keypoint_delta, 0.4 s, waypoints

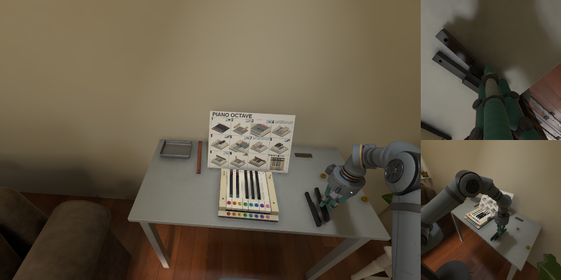R 489 740 420, 0 100 0, 99 0 -13, 18. Base. Camera 799, 0 67 75, 100 0 0

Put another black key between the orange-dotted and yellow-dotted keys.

R460430510507500499493500501 B499500500
